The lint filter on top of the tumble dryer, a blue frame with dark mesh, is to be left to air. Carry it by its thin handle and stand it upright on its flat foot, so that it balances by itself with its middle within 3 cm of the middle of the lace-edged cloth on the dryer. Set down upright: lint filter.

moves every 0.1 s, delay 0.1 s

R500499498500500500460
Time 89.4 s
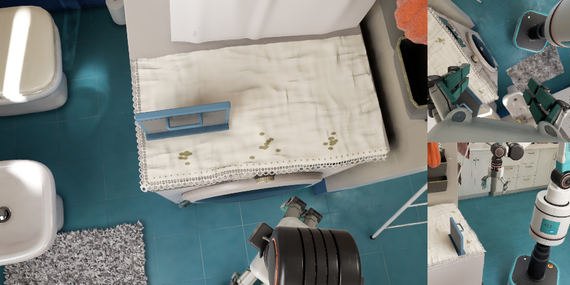C578 R521657239500600500440500420120e515536137

R499501501502499500460
R497504505504497499460
R493508511507495498460
R489513516511493497460
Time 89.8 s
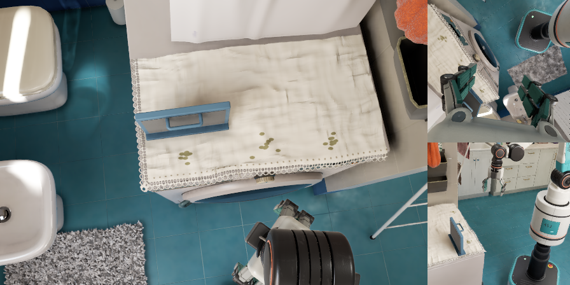C578 R520659241501600504442504419091e515536137

R486516519513492497460
R484517520514491497468
R482518520515490497500
R481517519515490496500
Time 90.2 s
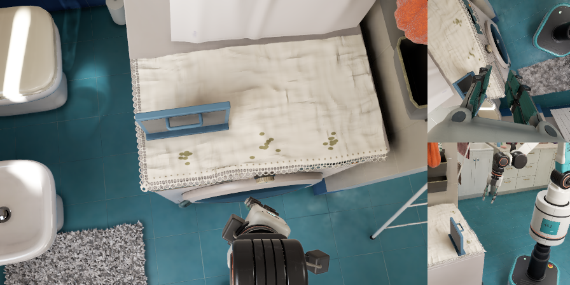C578 R513668251504596526456526414040e513537143

R480516519514490496500
R479515519514490497500
R479514520515490497500
R479513519515490497500
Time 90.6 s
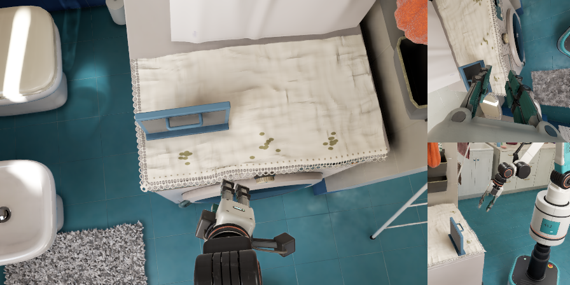C578 R505674259504589545469544416040e511539149

R479512519514490497500
R480511519514491497500
R480509519515491497500
R480507519515490496500
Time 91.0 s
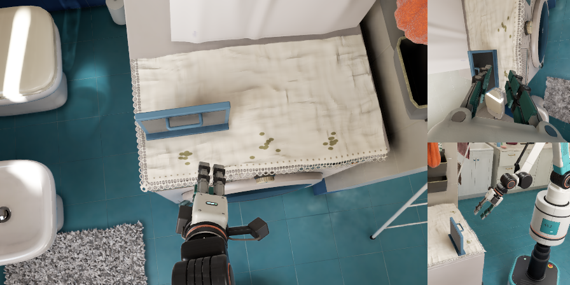C578 R495680269501577564483563424040e507544161

R482506519514490496500
R484504520514490497500
R485502520513490497500
R487500519513491497500
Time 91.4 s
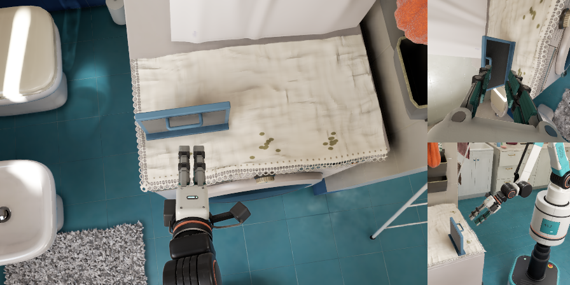C578 R487683278494561579498579438040e502551175

R491499515511493498500
R495498510507495498500
R497498505504497499500
hold
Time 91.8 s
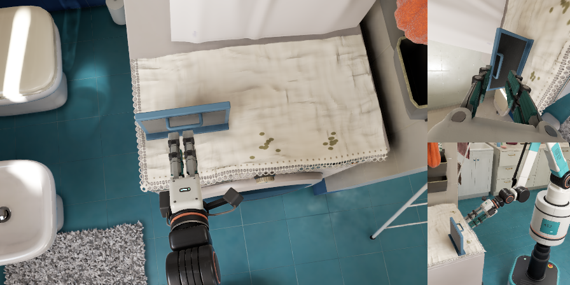C578 R484683285488551585507586450040e501557183

hold
R500498499
hold
hold
R501497498
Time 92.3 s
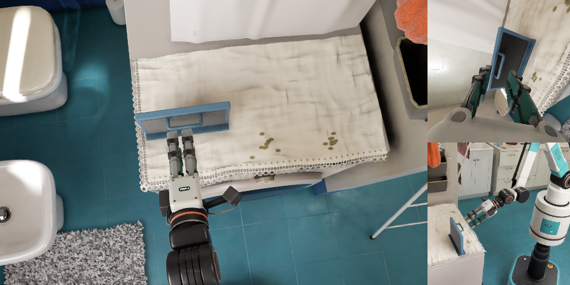C578 R483683285488550586507587451040e501558184

hold
hold
hold
R502502504
R504505509
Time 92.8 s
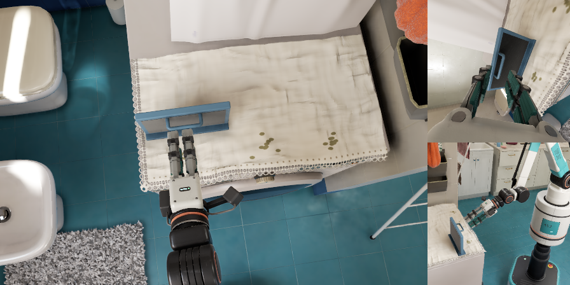C578 R484683285488550586507587451040e501558183

R504508514
R503509515500501500500
R501508513
R500505510
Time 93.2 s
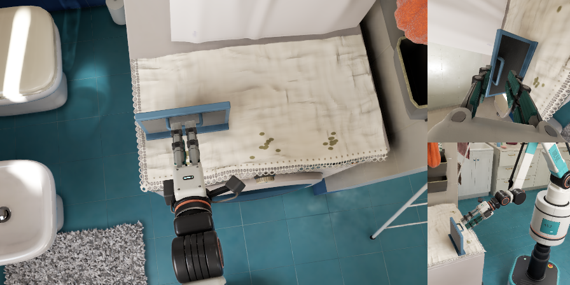C578 R485687291488550586506587451040e501562188

R500503507
R500502505
hold
R500499500
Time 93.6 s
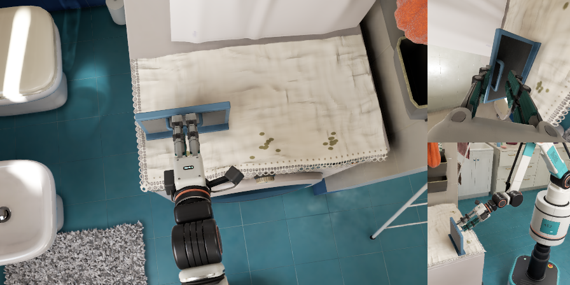C578 R485690295488550586506587450040e501565191

R500498499500500500460
hold
hold
hold
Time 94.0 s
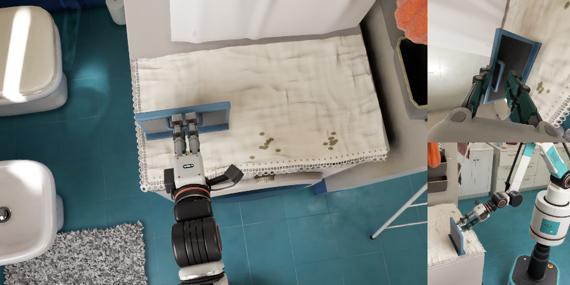C578 R485690295488550586506587450031e501565191

hold
hold
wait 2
R503491499
R508482501
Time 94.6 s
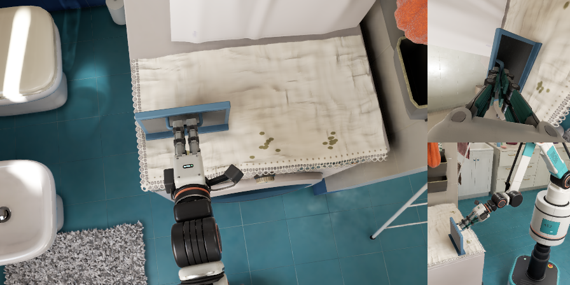C578 R485689296489550586506586450007e501564190

R520477504
R532477508
R542482511
R546488513
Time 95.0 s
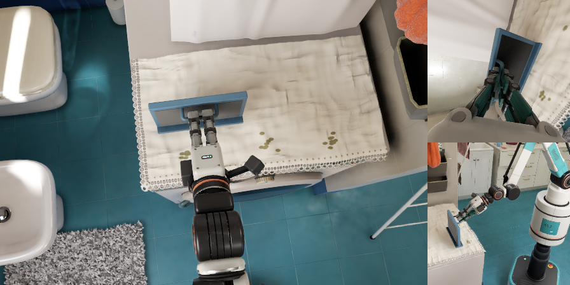C578 R495681298488551585506586450007e507559186

R548493513
R548498513
R545503512
R539508511
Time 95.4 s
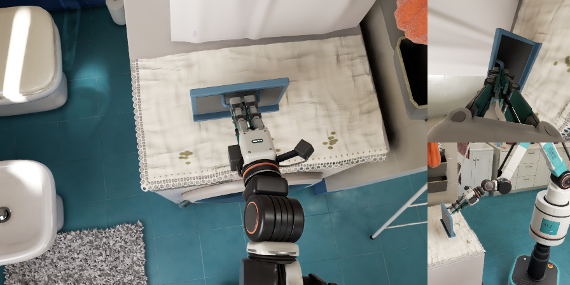C578 R519680306488550586506586450007e520560187

R526511507
R514511503
R506505499
hold
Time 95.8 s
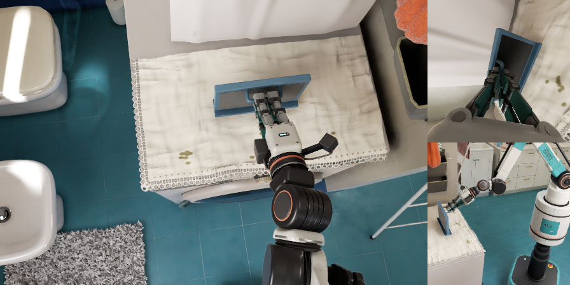C578 R526684308488550586506587450007e524564191

R500498498
hold
R500499499
R500503498501500499500
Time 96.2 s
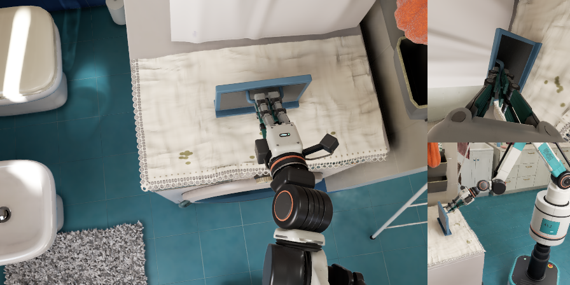C578 R527685308489550586506586450007e525564191

R500507498502500499500
R500507499502500500500
R500506499
R500505498
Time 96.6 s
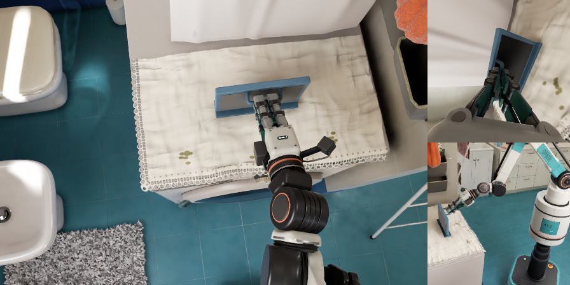C578 R526688308489549587507587452007e525567194

R500503499
hold
hold
R500498498
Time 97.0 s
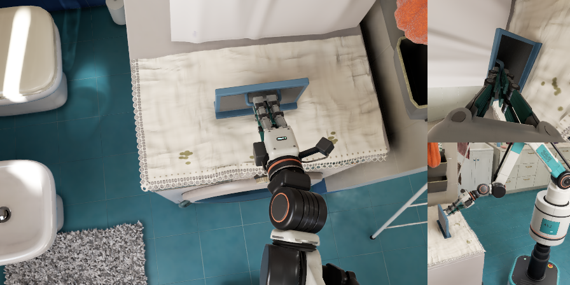C578 R526690308489549587507587452007e525569195

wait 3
R501498499500500500540
R501498499500500500540
R500498498501500500540
R500498498501500500534
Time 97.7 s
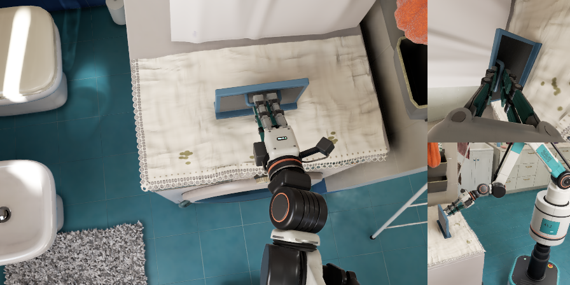C578 R527690308489549587507587452027e525568195

hold
hold
R501496495
R501492488
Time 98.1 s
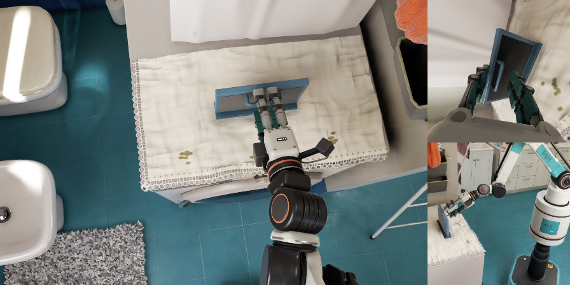C578 R526690308489548587507588452050e525569195

R502485479
R504477470
R505472466
R505469467
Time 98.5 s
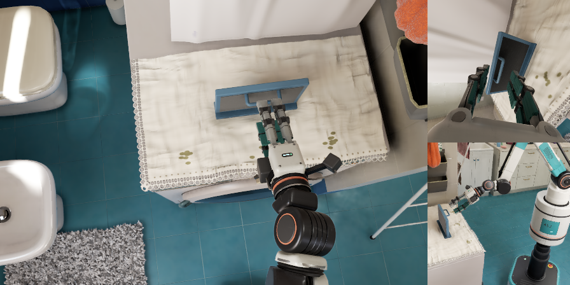C578 R528681296489548587507588452050e525559185

R504473473
R502480481
R501488490
hold
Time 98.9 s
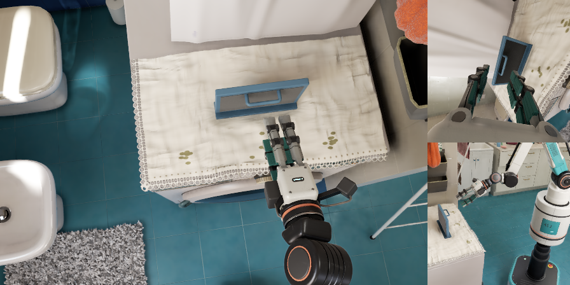C578 R529673288489548587507587452050e525552176

hold
hold
R500498498
hold
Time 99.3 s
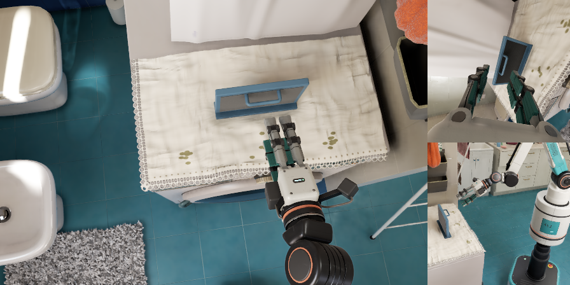C578 R529672288489548587507588452050e525551175

hold
R501498498
hold
R500498498
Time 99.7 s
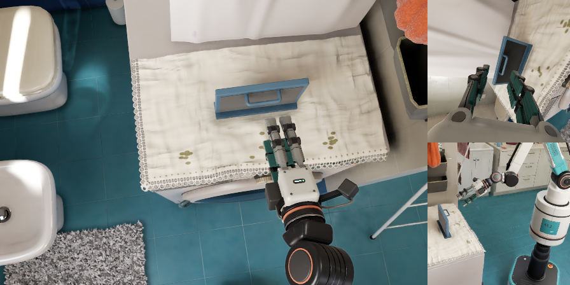C578 R529672287489548587507588452050e525551175

hold
hold
hold
hold
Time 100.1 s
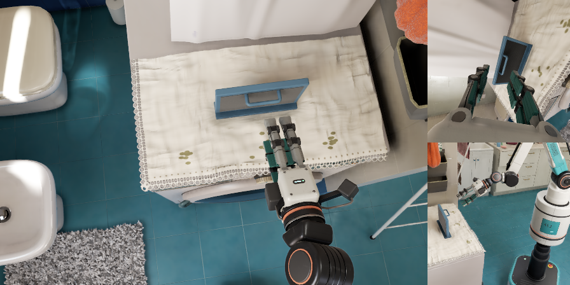C578 R529672287489548587507588452050e525551175

done
